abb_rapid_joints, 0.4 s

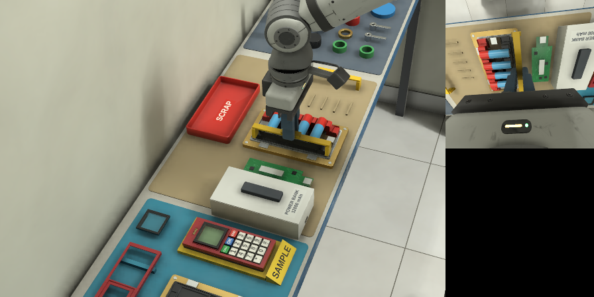R joints -10 28 93 0 60 15, 610 93 73, -1 0 -100, 9 100 0, 11. Torso joints 353. Camera 387 948 896, 28 -66 -70, -95 -32 -7
MoveAbsJ [-9.6,28.4,92.6,-0.1,59.6,14.6], vmax, fine, tool0;
g_MoveTo 11.0;
Set_torso [353.0];

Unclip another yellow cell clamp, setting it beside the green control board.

MoveAbsJ [-11.4,30.5,95.0,0.1,55.0,16.4], vmax, fine, tool0;
g_MoveTo 0.0;
